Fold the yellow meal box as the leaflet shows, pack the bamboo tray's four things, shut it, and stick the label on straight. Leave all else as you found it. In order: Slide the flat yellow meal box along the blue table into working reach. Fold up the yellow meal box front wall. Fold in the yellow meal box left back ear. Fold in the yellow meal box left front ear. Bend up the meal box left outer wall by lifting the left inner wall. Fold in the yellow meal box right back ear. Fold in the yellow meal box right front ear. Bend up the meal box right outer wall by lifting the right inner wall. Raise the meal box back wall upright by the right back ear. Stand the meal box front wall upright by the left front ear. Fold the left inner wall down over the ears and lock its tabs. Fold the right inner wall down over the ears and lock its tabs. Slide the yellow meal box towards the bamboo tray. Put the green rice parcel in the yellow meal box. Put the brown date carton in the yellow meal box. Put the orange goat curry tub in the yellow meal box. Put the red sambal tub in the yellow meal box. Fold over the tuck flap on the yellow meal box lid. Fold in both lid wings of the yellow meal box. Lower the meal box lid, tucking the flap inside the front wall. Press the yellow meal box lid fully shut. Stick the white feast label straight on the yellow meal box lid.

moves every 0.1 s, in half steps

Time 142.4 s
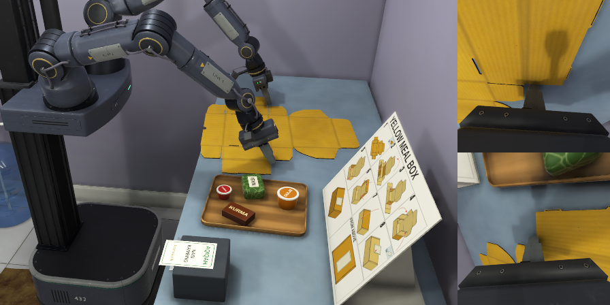C531 R534692554545589498411545504000e453586537 L538693660536593498505500600000e465580670

R432508504502504523500 L450502502502504516500
R433508503501504522500 L450502502502504516500
R435508505501504522500e493498483 L451502503500504514500
R435508505502504523500 L452502505500502514500
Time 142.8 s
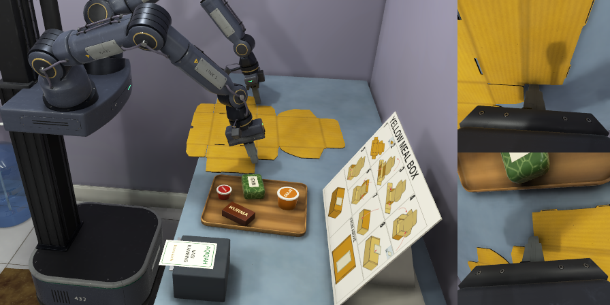C531 R520693555531595498405531507000e450582534 L528694661525597498508500600000e464576672

R433510506502504523500 L452502502500502514500
R435508505501502522500 L454502501500504514500
R449508504502502516500 L462502502501504512500
R467504502501502512500 L474498501501502509500
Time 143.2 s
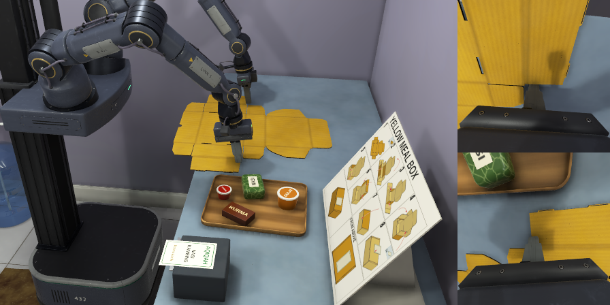C531 R508693556517598498402517510000e448580532 L519694661517599498510500599000e462574674

R486488500 L492482499
R505468507501500504500 L504460495500504500500
R521452529502500506500 L492436486499520491500
R528454556501498509500 L467426474498538484500
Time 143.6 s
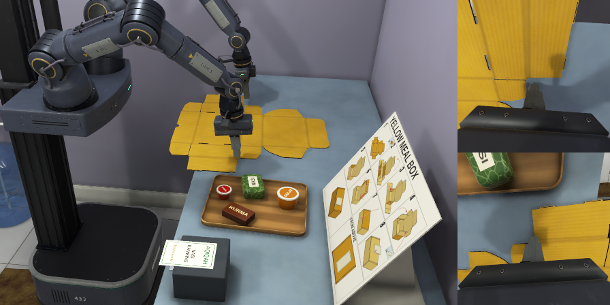C531 R509688558512599499401512511000e448578533 L517686660517599497517500598000e459568675

R532470573501498509500 L441446466498546480500
R535488581501500509500 L419476459498548480500
R539494585501500509500 L407498458498550480500
R536496582501500509500 L406506464498550480500
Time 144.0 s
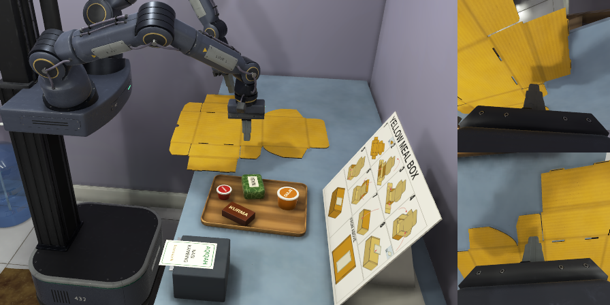C531 R516684573506600500401506510000e454584545 L504679653528595489547497588000e449555676

R532510576501500509500 L405510470498548480500
R526526567501500509500 L399514471498548480500
R514522537 L399514471496548481500
L399512471496548481500
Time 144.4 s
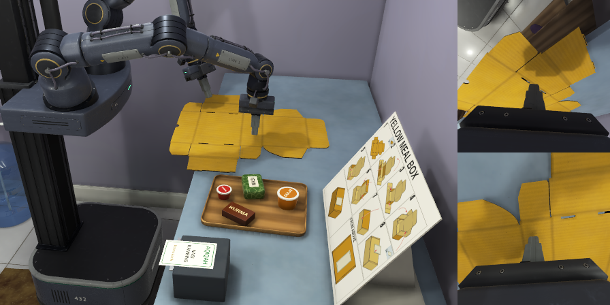C531 R523687589498600500401498510000e459596557 L480682646536589473578487561000e447552668

R499496498500500500500 L403510471498546480500
R497498500 L401510465498548480500
L412514452498548480500
L423522440498548480500e546572426
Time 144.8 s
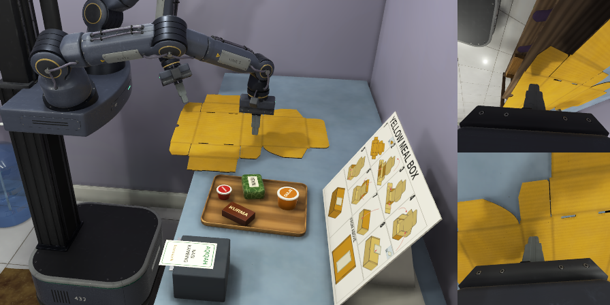C531 R523687589498600500401498510000e460596557 L461684640537584460591477535000e453560657

L443548445498548480500
L464570457498546480500
L481570477498528487500
L494558492
